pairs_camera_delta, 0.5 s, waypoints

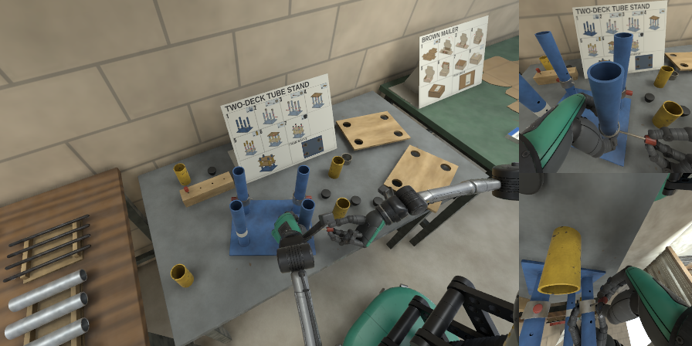R 213 164 724, -100 -1 5, 1 93 37, 6, tips 15 35 124, 24 54 126, 6 57 125, -10 43 56, -22 42 51. L 122 162 718, 50 32 81, 55 60 -58, 36, tips 15 -20 125, 24 -71 125, 7 -72 125, -10 -43 56, -22 -42 51. Base. Camera 770, -4 -61 -79

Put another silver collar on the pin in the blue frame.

R: position x=-6 y=+0 z=+0 rotation rx=+0.0 ry=-0.4 rz=-0.5 grip=-6 thumb thumb_x=-2 thumb_y=+7 thumb_z=-2 index index_x=-1 index_y=-4 index_z=-1 middle middle_x=+0 middle_y=-5 middle_z=-2 ring ring_x=+0 ring_y=-1 ring_z=+0 little little_x=+1 little_y=+0 little_z=+0 | L: position x=+0 y=+0 z=+0 rotation rx=+0.1 ry=+0.3 rz=+0.4 grip=-15 thumb thumb_x=+2 thumb_y=-14 thumb_z=-2 index index_x=-2 index_y=+8 index_z=-2 middle middle_x=-1 middle_y=+6 middle_z=-2 ring ring_x=+0 ring_y=+0 ring_z=+0 little little_x=+0 little_y=+0 little_z=+0 | base forward=+0 left=+0 turn_left=+0.0
